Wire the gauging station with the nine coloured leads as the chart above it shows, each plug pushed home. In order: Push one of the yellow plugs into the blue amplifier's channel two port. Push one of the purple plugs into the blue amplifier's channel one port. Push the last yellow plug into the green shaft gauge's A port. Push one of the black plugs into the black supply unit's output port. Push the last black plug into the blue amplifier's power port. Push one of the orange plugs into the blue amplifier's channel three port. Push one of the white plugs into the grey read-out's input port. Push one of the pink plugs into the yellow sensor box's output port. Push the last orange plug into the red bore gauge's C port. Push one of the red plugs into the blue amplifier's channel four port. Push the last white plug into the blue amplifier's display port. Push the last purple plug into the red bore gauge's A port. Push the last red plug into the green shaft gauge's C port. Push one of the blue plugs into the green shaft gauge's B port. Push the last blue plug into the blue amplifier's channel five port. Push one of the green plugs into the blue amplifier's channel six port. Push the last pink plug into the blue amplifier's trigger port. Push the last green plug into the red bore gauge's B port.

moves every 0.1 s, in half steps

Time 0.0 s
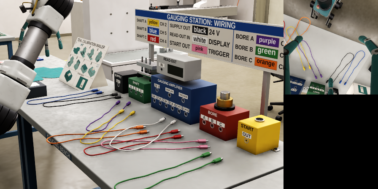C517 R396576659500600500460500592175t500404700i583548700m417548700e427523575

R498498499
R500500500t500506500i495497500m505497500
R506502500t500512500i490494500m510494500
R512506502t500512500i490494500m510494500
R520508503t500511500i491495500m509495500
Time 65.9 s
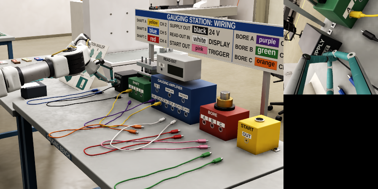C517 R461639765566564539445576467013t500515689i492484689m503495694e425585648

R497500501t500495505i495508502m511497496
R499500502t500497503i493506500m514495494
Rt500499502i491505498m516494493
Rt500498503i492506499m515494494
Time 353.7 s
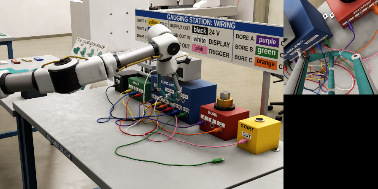C517 R528621634521591537456542421000t500498700i505504700m497504701e435580570

R496472482
R496484486t500504498i493495497m507494497
Rt500509496i489494495m511493495
Rt500506498i493496497m507495497
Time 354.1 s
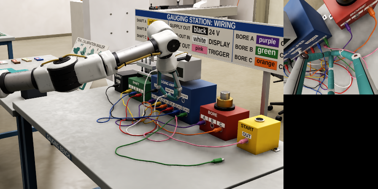C517 R528619632521591537456542421000t500495700i506503700m496504701e434579570

Ri493496497
Ri492496497m507495497
Rt500505498i493496497m506496497
Ri493497497
hold
Ri493496497m507495497
R496502501t500501499i496498498m503497498
R496510501499500502500t500492499i505503499m495502499
R497528501t500485499i512507499m488507499
R497544503t500485500i512508500m487508500
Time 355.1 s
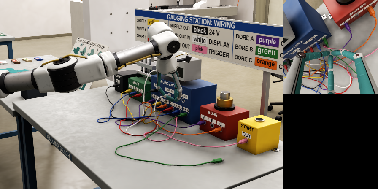C517 R528620632520591536456542421011t500487699i510506699m491506699e435579570

R499558504m491505500e504526495
R498562506
R504562508t500501500i501500500
R507560511t500501500
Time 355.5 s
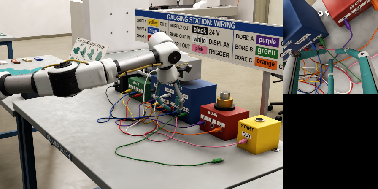C517 R529630632520591536456541420029t500479699i518511700m482511700e435583568

R508554509
R504548508
R500536506
R497530503
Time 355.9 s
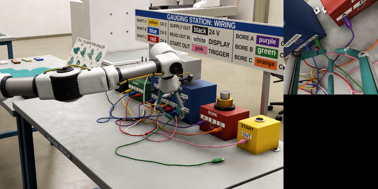C517 R530638634520591536456541420029t500480699i518511700m482511700e435587568

R497522501
R497514501
R496508501
hold
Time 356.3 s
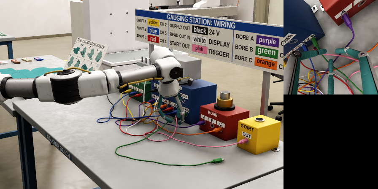C517 R530643634520591536456542420029t500480699i518511700m482511700e436589568

R496498501
hold
hold
hold
R497498501503500499500t500502500i498499500m501499500
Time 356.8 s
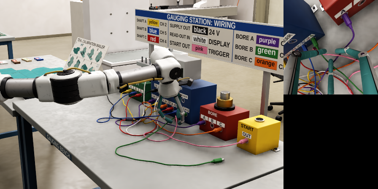C517 R530643634520591536456542420029t500480699i518511700m482511700e435589568

Rt500505500i496497500m504497500
Ri496497500
Rt500505500i496497500m504497500
Rt500505500i495498500m504498500
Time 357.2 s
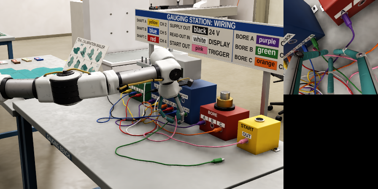C517 R531643634521590537456543421017t500486699i513507700m486507700e435589567

Rt500505500i495498500m504498500
Rt500505500i495498500m504498500
Rt500505500i496497500m504498500
Rt500505500i496497500m504498500
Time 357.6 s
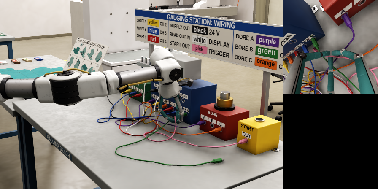C517 R531643634521590537456543421005t500492700i507504700m491505700e435589567

Rt500505500i496497500m504498500
Rt500505500i495498500m504497500
R496496501t500506500i495497500m505497500
R495490503t500507499i494496499m506496499
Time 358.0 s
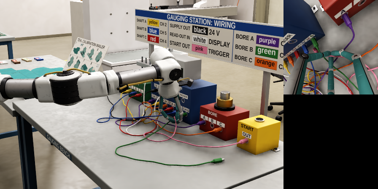C517 R531643634521590537456543421001t500494701i505504701m493505701e435589567

R495480503i493496499m507495499
R496468507m507495498
R494456511t500507497i493495497m506495497
R492444512t500514495i485490493m514490493
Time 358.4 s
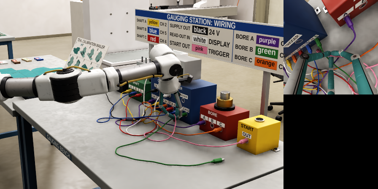C517 R530638635521590538456543421000t500495701i505503702m494504701e435588568

R490432511t500520492i477486488m522486489
R489424507t500522490i475485486m524485487
R489424503t500521491i476485487
R490428492
